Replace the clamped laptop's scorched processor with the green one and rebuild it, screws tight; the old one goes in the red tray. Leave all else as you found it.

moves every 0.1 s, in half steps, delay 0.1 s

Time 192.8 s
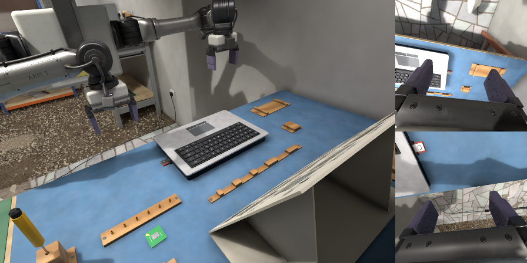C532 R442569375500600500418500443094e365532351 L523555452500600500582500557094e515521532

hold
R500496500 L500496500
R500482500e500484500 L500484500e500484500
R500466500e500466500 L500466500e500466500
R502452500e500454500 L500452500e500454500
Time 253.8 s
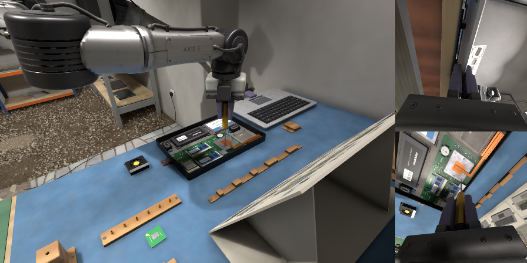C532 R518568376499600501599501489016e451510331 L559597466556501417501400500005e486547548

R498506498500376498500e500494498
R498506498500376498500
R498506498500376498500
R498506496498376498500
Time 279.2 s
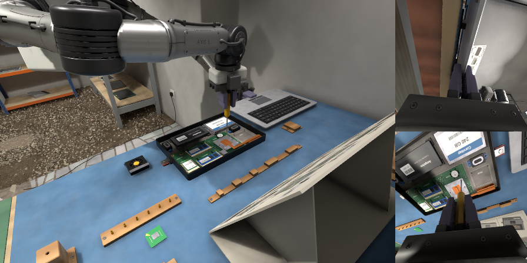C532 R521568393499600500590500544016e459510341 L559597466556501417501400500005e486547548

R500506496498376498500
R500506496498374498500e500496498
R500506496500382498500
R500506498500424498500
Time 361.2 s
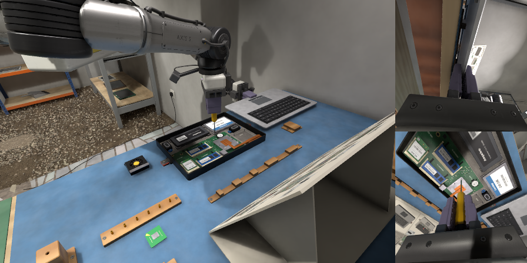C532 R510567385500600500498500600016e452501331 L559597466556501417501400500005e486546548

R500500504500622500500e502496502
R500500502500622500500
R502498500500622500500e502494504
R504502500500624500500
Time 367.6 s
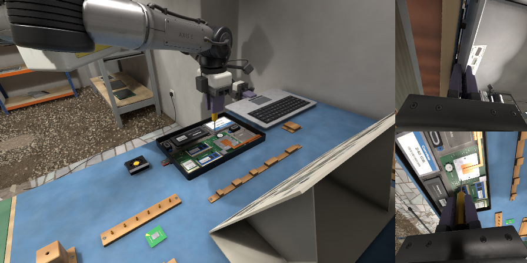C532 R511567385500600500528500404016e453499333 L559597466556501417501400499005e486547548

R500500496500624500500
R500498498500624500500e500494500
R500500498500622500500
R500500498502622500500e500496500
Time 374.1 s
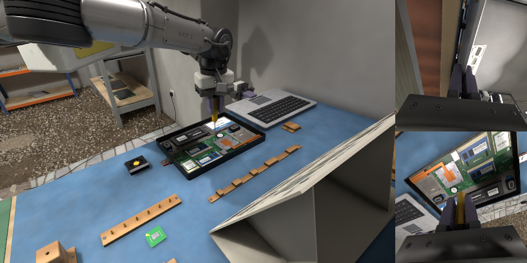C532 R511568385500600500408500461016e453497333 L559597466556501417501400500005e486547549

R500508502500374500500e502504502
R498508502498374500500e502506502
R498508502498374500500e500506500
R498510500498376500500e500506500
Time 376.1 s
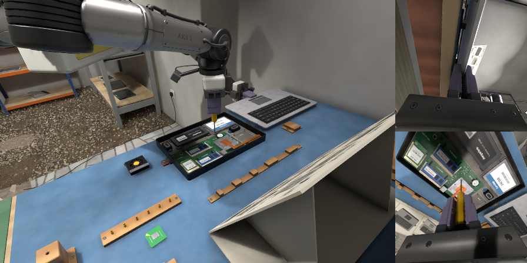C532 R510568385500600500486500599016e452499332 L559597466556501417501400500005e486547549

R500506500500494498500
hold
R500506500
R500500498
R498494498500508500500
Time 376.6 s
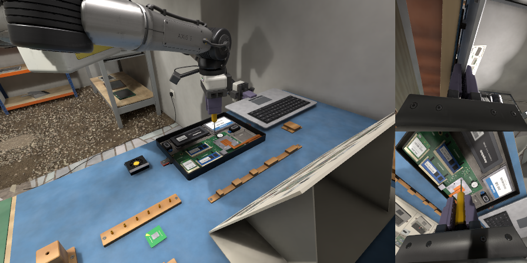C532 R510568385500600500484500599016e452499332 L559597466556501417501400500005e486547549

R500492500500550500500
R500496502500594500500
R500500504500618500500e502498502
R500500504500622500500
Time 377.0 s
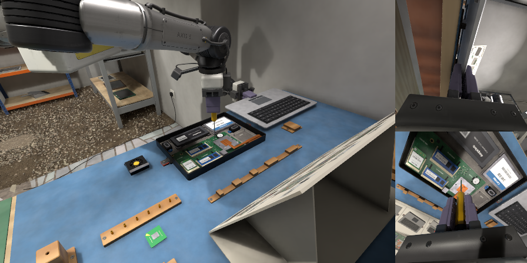C532 R510567385500600500529500596016e452499332 L559597466556501417501400500005e486547549

R502500502500622500500e502494502
R502500500500622500500
R504498500500624500500e502494504
R504500502500624500500
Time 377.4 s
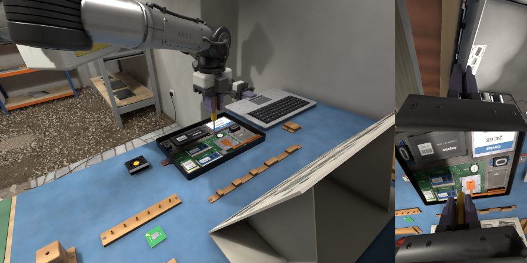C532 R510567386500600500593500538016e453498333 L559597466556501417501400499005e486547548

R502498502500622500500e502494504
R502498500500622500500
R502502498500624500500
R502500498500624500500e500496500
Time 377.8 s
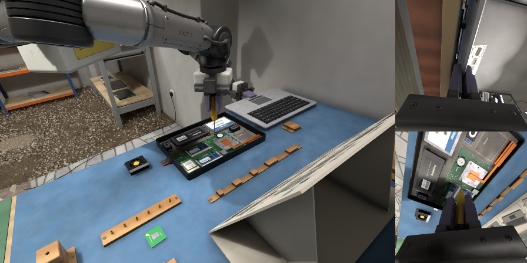C532 R511567386500600500592500461016e453498333 L559597466556501417501400500005e486547549

R502500498500622500500
R502500498502622500500e500494500
R500502498502622500500
R500498498500624500500
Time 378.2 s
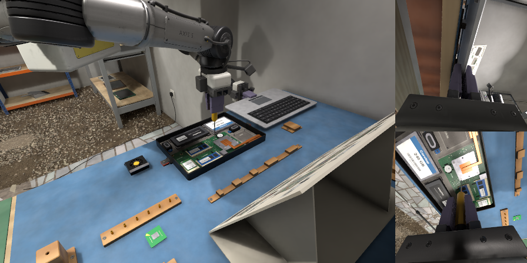C532 R511568385500600500528500404016e453497333 L559597466556501417501400500005e486547548

R500500498500624500500e500496500
R500500498500622500500
R500498498500622500500e500494500
R498500498500624500500
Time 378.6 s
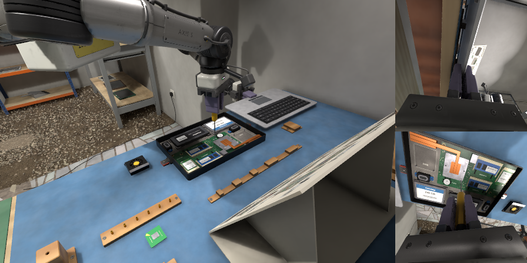C532 R511567385500600500442500418016e453497333 L559597466556501417501400500005e486547548

R498500498500624500500e500490502
R498502500500614500500
R498506500500572500500
R500510500500520500500
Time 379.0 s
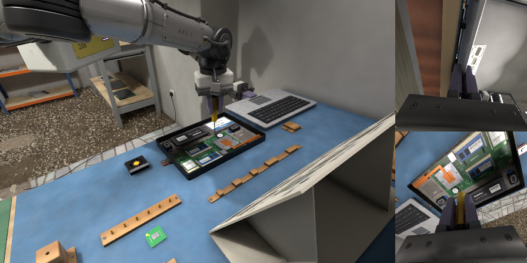C532 R510568385500600500400500492016e453495333 L559597466556500417500400500005e486548549

R500510500500456500500
R502506500500406500500e502504502
R502506500500380498500
R502506502500376498500
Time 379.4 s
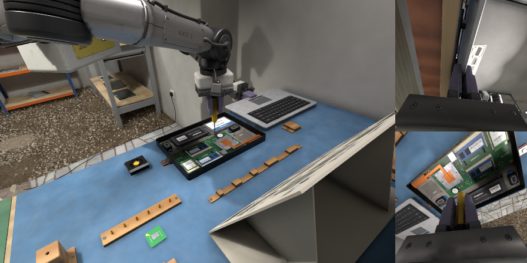C532 R511568385500600500404500471016e453496333 L559597466556501417501400500005e486547549

R500506502498376498500e502504502
R500506502498374500500
R500506502500374500500
R500506502500374500500e500504500
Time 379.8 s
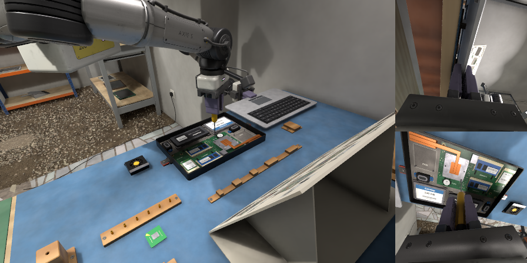C532 R511568385500600500462500407016e453497333 L559597466556501417501400500005e486547549

R498506502500374500500
R498506502498374500500
R498506500500376500500e500506498
R498506500500384500500
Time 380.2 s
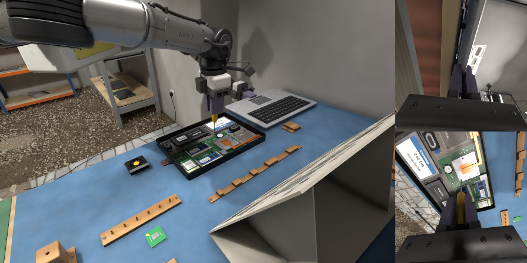C532 R511568386500600500549500413016e453498333 L559597466556501417501400500005e486547549

R498506500500424500500
hold
hold
hold
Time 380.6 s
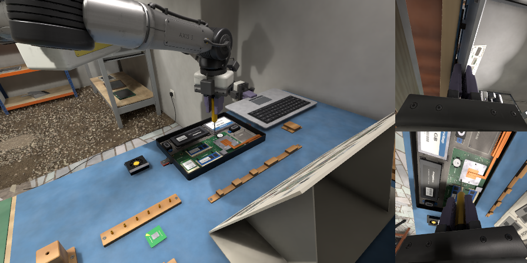C532 R511568386500600500587500451016e453498333 L560597466556500417500400500005e486546548

R498482498500498500500
R492460492500500500500
R479454475500510500500
R463468456500522500500
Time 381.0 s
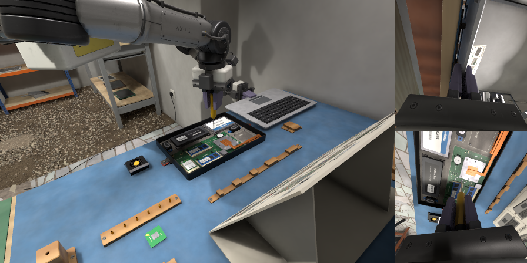C532 R509563385500600500587500451016e452497332 L559597466556501417501400500005e486546548

R444482437500532500500
R430490422500540500500e420484436
R423492414500542500500
R421494412500544502500
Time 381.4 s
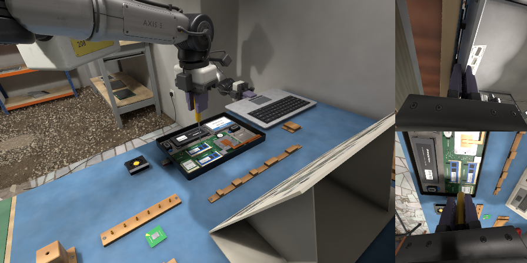C532 R497559370501600500572499431016e439493321 L559597466556501417501400500005e486546548

R421494410500544502500
R421494410500544500500
R421494410500544500500
R421494412500544502500e388506466
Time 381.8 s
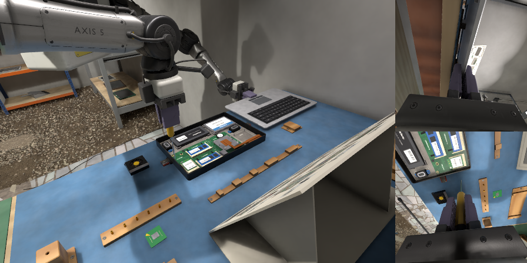C532 R481558352501600500547500412016e417494308 L559597466556501417501400500005e486546548

R421494412500542502500e386506474
R421494412500542500500e387512482
R421494410500544500500
R421492410500544500500
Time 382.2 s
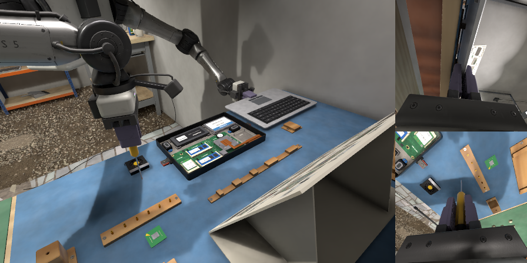C532 R464557333501600500517500401016e393496302 L559597466556501417501400500005e486546548

R421494412500544500500
R421494412498544500500
R421494412498544502500
R423494412500542502500
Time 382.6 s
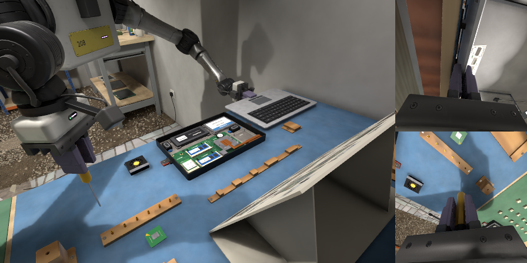C532 R447555314501600500484500401016e369501302 L559597466556500417500400500005e486546548

R432498422500540500500
R442506435500534500500e445522519
R461522456500522500500
R479536475500510500500
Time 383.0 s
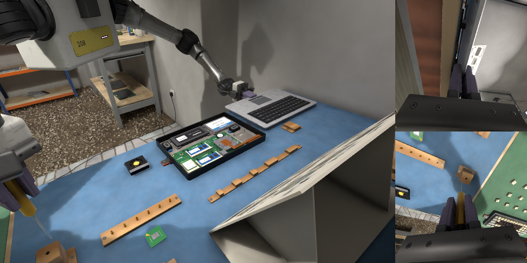C532 R434556299501600500459500409016e353505306 L559597466556500417500400500005e486546548

R491528490
hold
hold
hold
R500514502
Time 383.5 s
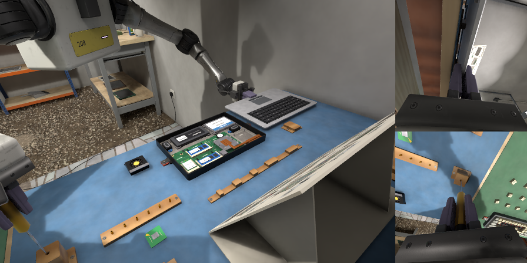C532 R432560297500600500457500410016e351506307 L559597466556501417501400500005e486546548

R500528502498502500500
R500540502
R502546500
R502540498
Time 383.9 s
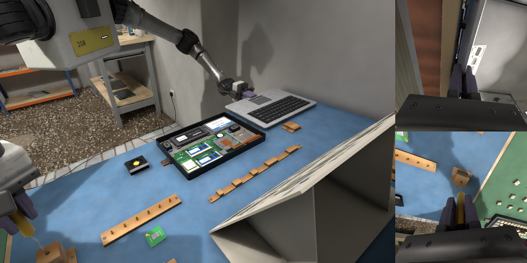C532 R432565297500600500456500410016e352506307 L559597466556501417501400500005e486546548

R502530498
hold
R500504498
hold
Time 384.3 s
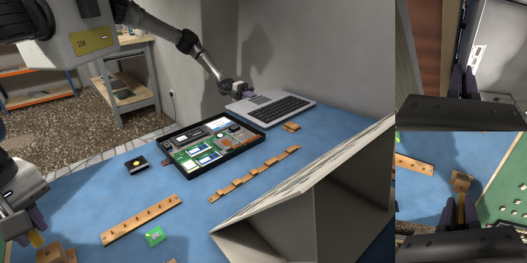C532 R432572297500600500456500410016e353505306 L559597466556501417501400500005e486546548

hold
R502500498500500500529
hold
hold
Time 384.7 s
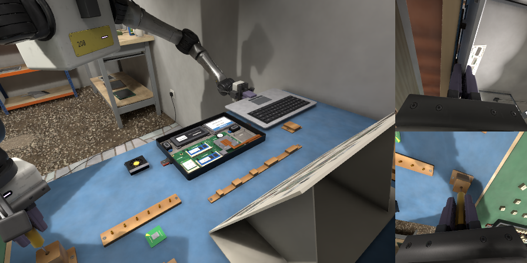C532 R432572297500600500456500410016e353505306 L559597466556501417501400500005e486546548

hold
hold
hold
hold
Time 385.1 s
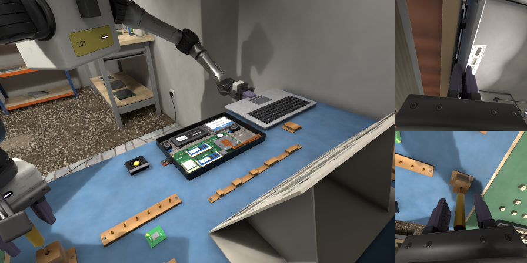C532 R432572297500600500456500410045e353505306 L559597466556501417501400500005e486546548

hold
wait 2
R500472500500500500524
R500442500
R500420500
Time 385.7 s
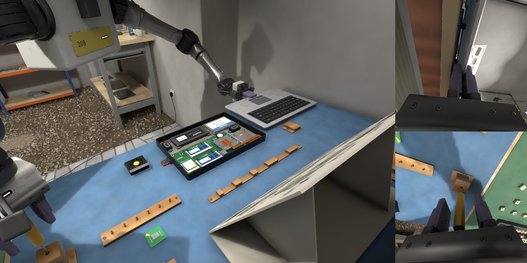C532 R432570297500600500456500410045e353505306 L559597466556501417501400500005e486546548

R506418506e496504502
R521438521500504500500
R538466536500506500500
R559492557500510500500
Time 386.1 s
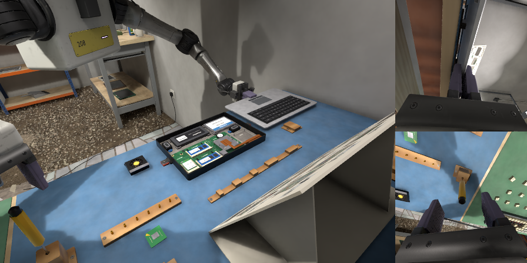C532 R433555299501600500455500411069e352506307 L559597466556501417500400500005e486546548

R574506570500512500500
R583516580500514500500
R587522583500514500500
R587528585502514500500
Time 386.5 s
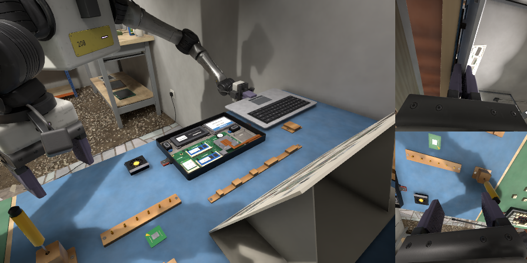C532 R448555313500600499447499415069e367501303 L559597466556501417501400500005e486546548

R587532583502514500500e618478497
R585536581500514500500
R585538579500514498500
R583544580502514498500
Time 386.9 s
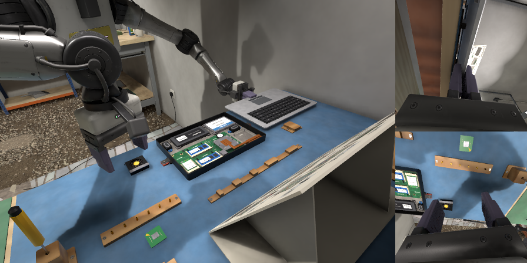C532 R466561330500600499439499421069e392497302 L559597466556501417501400500005e486546548

R583546580502514498500
R583546580500514500500e616508536
R583544580500514500500e615510544
R583544580500514500500e609518550
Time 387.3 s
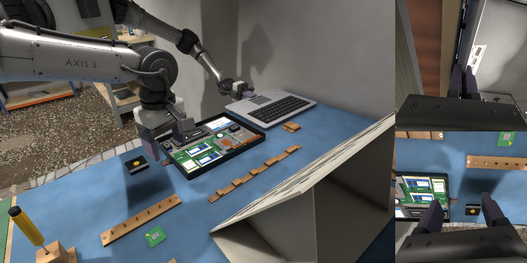C532 R483571347500600500431500428069e417499308 L559597466556501417501400500005e486546548

R583546580500514498500e606524560
R583546580500514498500
R582544578502514498500
R582544578502514500500
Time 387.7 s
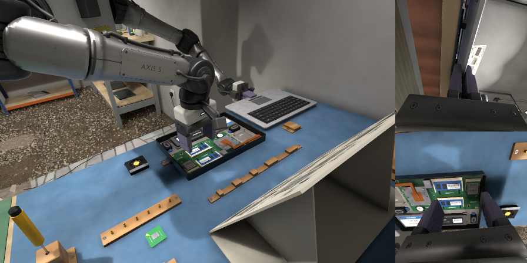C532 R500581364500600499424499435069e439503320 L559597466556501417501400500005e486546548

R580544576500514500500
R568536564500512498500e566528574
R551526545500508498500
R527514521
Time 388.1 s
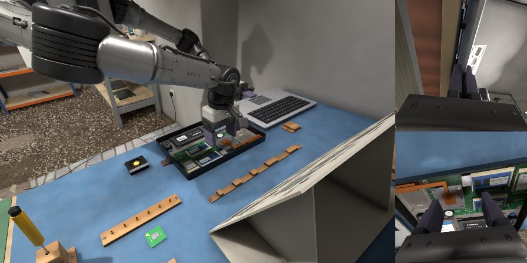C532 R516590380500600500418500443069e455511336 L559597466556501417501400500005e486546548

hold
hold
hold
hold
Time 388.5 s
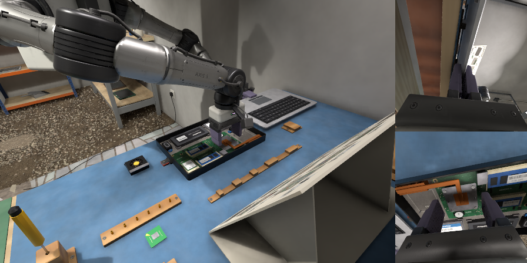C532 R519591383500600500417500444069e458512340 L559597466556501417501400500005e486546548

hold
R500512502
R500526502
R500530502
R500524500
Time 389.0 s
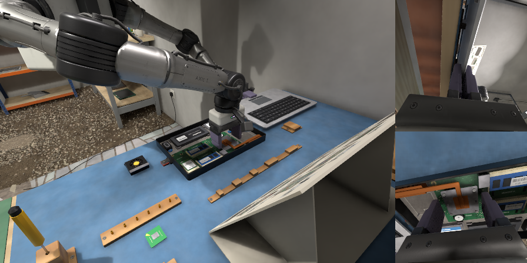C532 R520595383500600500417500444069e458514341 L559597466556501417501400500005e486547548

R500514500
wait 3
R500500500500500500460
R500500500500500500460
R500500500500500500460
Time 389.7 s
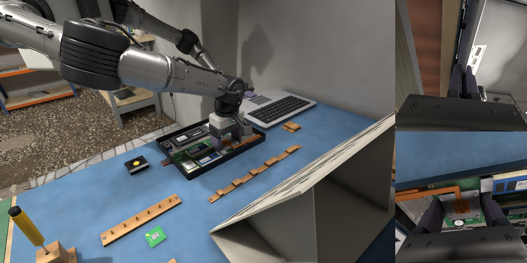C532 R520597383500600500417500444069e458516342 L559597466556501417501400500005e486547548

hold
R500500500500500500460
R500500500500500500490
R500500500500500500490
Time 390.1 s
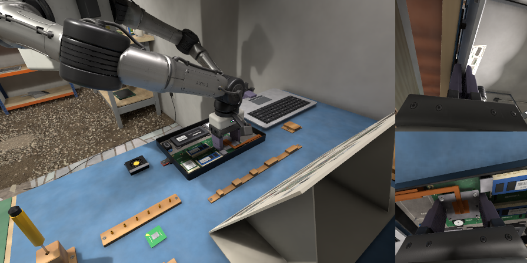C532 R519597383500600500417500444059e458516342 L559597466556501417501400500005e486547548

R500500500500500500490
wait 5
R500498500
R500494500
R502492500
R502492500
hold
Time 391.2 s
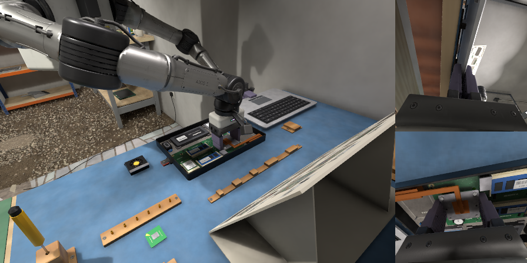C532 R520596383500600500417500444059e458516341 L559597466556501417501400500005e486547548

hold
hold
R500478500
R500458496
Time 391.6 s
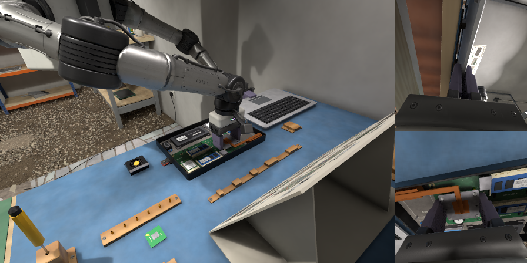C532 R519596383500600500417500444059e458515341 L559597466556501417501400500005e486547548

R501450478
R502458456e485472475
R504476426e478482469
R505494404e472494466
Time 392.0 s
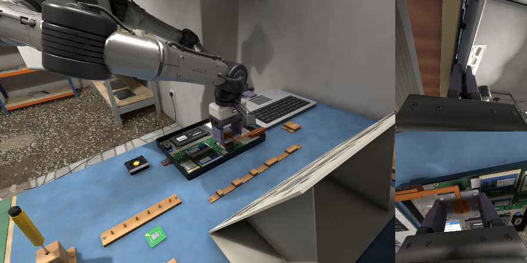C532 R520586377500600500417500444059e456510337 L559597466556501417501400500005e486546548

R504504386e468504464
R505506380e468506468
R504510390e477510475
R505518412e481510485
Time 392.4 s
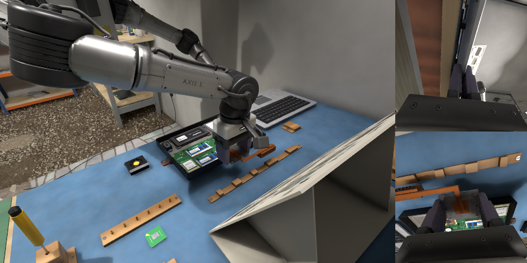C532 R521587353500600500417500444059e450510330 L559597466556501417501400500005e486546548

R503534446
R503548474
R502546492
R500534500
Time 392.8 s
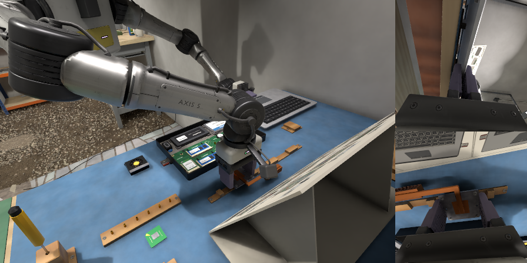C532 R521596343500600500417500444059e448516330 L559597466556501417501400500005e486546548

R500516500
R500506500
hold
hold
R500500500500500500512
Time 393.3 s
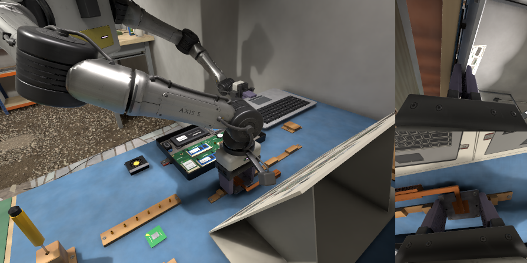C532 R521598343500600500417500444059e448517330 L559597466556501417501400500005e486546548

hold
hold
hold
hold
hold
